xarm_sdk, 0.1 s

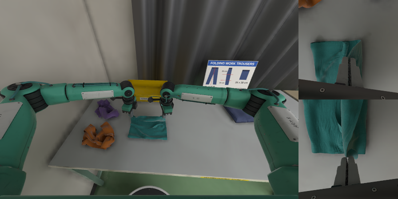R 557 -97 107, -1 0 -100, 99 17 -1, 2. L 568 118 107, -1 0 -100, 97 -25 -1, 3. Base. Head 0 42. Camera 140 0 632, 74 0 -67, 0 -100 0
right.set_servo_cartesian([557.4, -97.4, 106.8, -179.6, 0.0, 99.5])
right.set_gripper_position(14)
left.set_servo_cartesian([568.0, 117.8, 106.8, -179.2, 0.3, 75.3])
left.set_gripper_position(20)
base.move(0.0, 0.0, 0.0)
head.move(-0.1, 42.0)

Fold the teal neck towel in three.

right.set_servo_cartesian([544.4, -97.3, 97.9, -179.5, 0.0, 104.0])
right.set_gripper_position(37)
left.set_servo_cartesian([555.0, 117.9, 98.9, -179.2, 0.3, 70.8])
left.set_gripper_position(35)
base.move(0.1, 0.1, 0.0)
